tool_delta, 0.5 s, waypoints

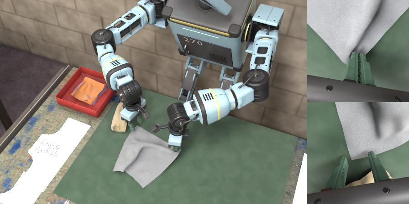R -116 1269 980, 3 100 -1, -58 1 -81, 40. L 47 1266 859, -3 100 2, 19 -2 98, 2. Base. Camera 2158, -3 75 66, 100 3 0

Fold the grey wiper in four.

R502503519500500501500 L500500500500500500502
